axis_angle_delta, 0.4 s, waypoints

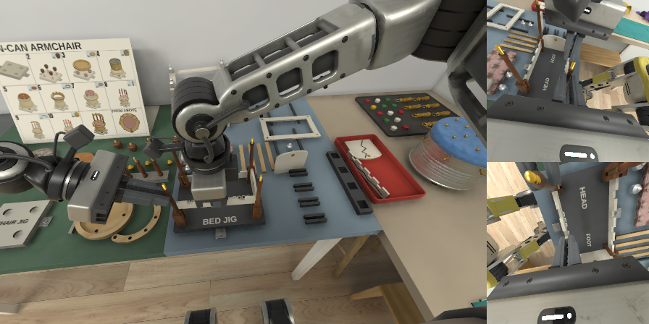R 324 22 101, 1 0 -100, 100 -1 1, 4. L 324 118 130, -1 -87 -50, -100 1 0, 8. Base. Head -6 49. Camera 117 -10 444, 66 -7 -75, -11 -99 0

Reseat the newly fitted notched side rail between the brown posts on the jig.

right position: 0.0 0.0 -1.6; rotation: -0.40 0.46 0.79 0.7; gripper: 0.0
left position: 0.1 0.6 0.0; rotation: 0.33 0.78 0.54 0.2; gripper: 0.0
base: 0.0 0.0 0.0
